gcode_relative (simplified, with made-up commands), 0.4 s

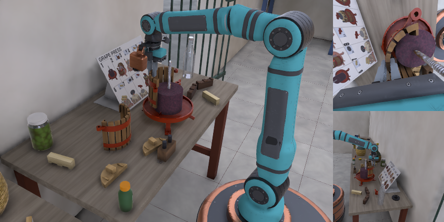R 664 84 209, 1 0 -100, -95 -31 -1, 12. Camera -298 899 837, 61 -58 -55, -67 -74 4

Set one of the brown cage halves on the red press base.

G91 G1 X-3.1 Y-0.1 Z-9.8 A-0.3 B0.2 C0.0 S0.0
